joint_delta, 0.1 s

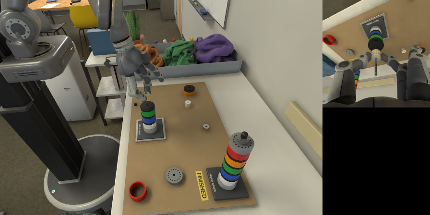R joints -17 26 -51 127 42 34 -147, 494 -219 219, 25 -9 -97, 41 91 2, 20, tips 0 -24 175, 30 101 174, 0 20 178, -30 95 176. Torso joints 844. Base. Camera 520 -766 626, 4 75 -67, 99 -10 -5

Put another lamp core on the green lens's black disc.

R543521553505560466463486t500506498i500503498m500490496r500499500 B500500500
